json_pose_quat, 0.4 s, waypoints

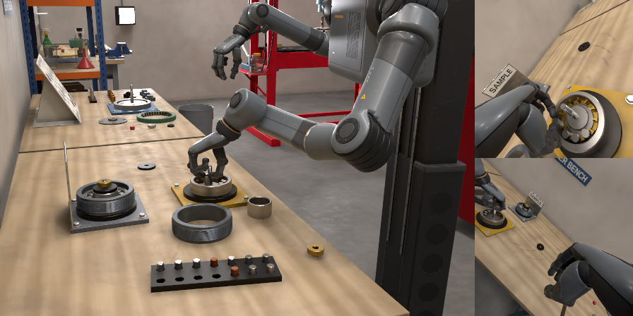R 357 -468 267, 0 -1 -100, 95 33 0, 17, tips 17 30 124, 25 63 125, 6 63 125, -13 40 67. L 476 -10 66, 2 5 -100, -94 33 0, 1, tips 17 -33 107, 25 -57 109, 6 -44 67, -13 -41 60. Camera 574 1158 492, -15 -94 -30, -99 15 0
{"right": {"position": [0.357, -0.468, 0.267], "rotation": [0.003, 0.581, 0.814, -0.002], "gripper": 0.017, "thumb": [0.017, 0.030, 0.124], "index": [0.025, 0.063, 0.125], "middle": [0.006, 0.063, 0.125], "ring": [-0.013, 0.040, 0.067]}, "left": {"position": [0.476, -0.010, 0.066], "rotation": [0.022, -0.579, 0.815, 0.014], "gripper": 0.001, "thumb": [0.017, -0.033, 0.107], "index": [0.025, -0.057, 0.109], "middle": [0.006, -0.044, 0.067], "ring": [-0.013, -0.041, 0.060]}}

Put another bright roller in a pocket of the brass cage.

{"right": {"position": [0.356, -0.467, 0.267], "thumb": [0.018, 0.030, 0.124]}, "left": {"position": [0.476, -0.006, 0.059], "rotation": [0.024, -0.579, 0.815, 0.017], "gripper": 0.000, "thumb": [0.017, -0.036, 0.106], "index": [0.025, -0.054, 0.107]}}
